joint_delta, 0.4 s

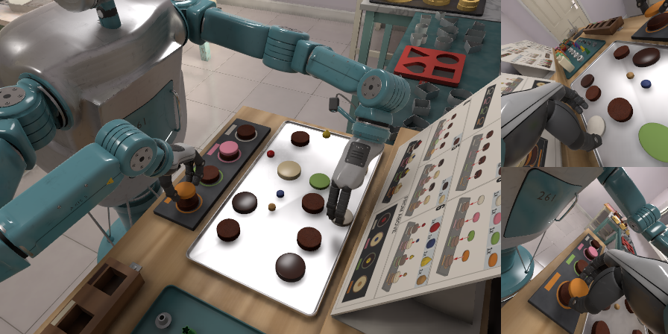R joints 99 62 -78 141 100 -60 -13, 354 -125 864, 0 0 -100, 0 100 0, 38, tips 15 18 125, 21 71 126, 4 71 125. L joints 100 1 -68 38 99 -77 -58, 653 -15 850, 0 0 -100, 0 100 0, 56, tips 15 -11 124, 21 -83 126, 4 -82 125. Torso joints 148. Base. Camera 740 -489 1403, -37 61 -70, 88 47 -6

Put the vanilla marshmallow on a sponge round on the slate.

R497500500500500503498499t500502500i500499500m501501500 L501491500482497503489501t500500500i500500500m500500500 B500500500
